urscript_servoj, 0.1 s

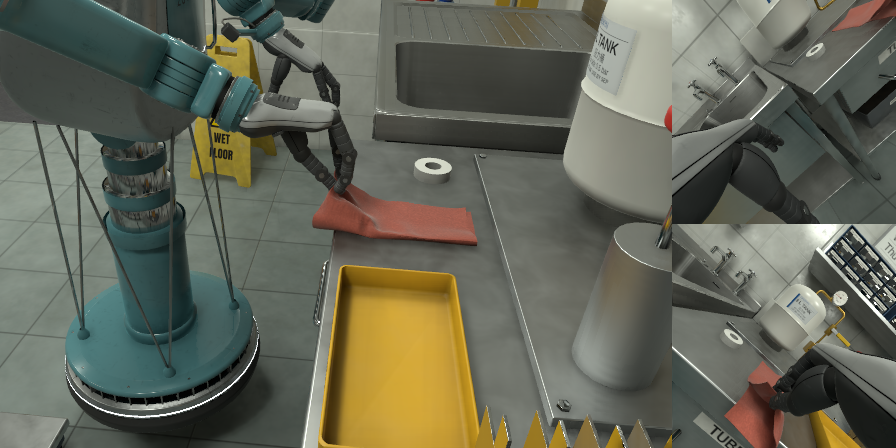R joints 43 100 -72 134 -22 -36 111, 440 -396 913, 46 0 -89, 89 1 46, 0, tips 15 39 125, 21 52 126, 4 48 126. L joints 68 5 -92 123 24 -115 103, 345 -35 863, 0 0 -100, -100 0 0, 96, tips 15 12 123, 21 -106 124, 4 -106 125. Torso joints 272. Camera 475 -1013 1241, -5 84 -54, 100 8 4
servoj([0.7418, 1.7498, -1.2515, 2.3304, -0.3839, -0.6360, 1.9363]) # right
rq_move(255) # right
set_thumb([0.015, 0.039, 0.125]) # right
set_index([0.021, 0.052, 0.126]) # right
set_middle([0.004, 0.048, 0.126]) # right
servoj([1.1788, 0.0923, -1.6042, 2.1480, 0.4147, -2.0083, 1.7917]) # left
rq_move(0) # left
set_thumb([0.015, 0.012, 0.123]) # left
set_index([0.021, -0.106, 0.124]) # left
set_middle([0.004, -0.106, 0.125]) # left
set_torso([0.272])

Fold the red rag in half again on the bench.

servoj([0.7454, 1.7247, -1.3643, 2.3131, -0.6580, -0.7177, 2.1244]) # right
set_thumb([0.016, 0.054, 0.121]) # right
set_index([0.020, 0.043, 0.123]) # right
set_middle([0.004, 0.043, 0.124]) # right
